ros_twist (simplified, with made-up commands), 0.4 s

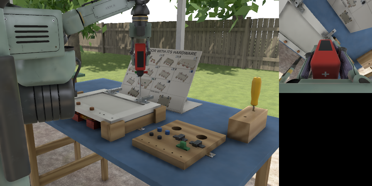R 701 181 238, 0 0 -100, 74 -67 0, 42. Base. Camera 12 -501 360, 69 68 -26, 70 -71 0

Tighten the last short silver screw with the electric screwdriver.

twist: {linear: {x: 0.001, y: -0.073, z: -0.009}, angular: {x: 0.01, y: -0.01, z: -0.07}}
gripper: {position: 0.032}
cmd_vel: {linear: {x: 0.000, y: 0.000}, angular: {z: 0.000}}
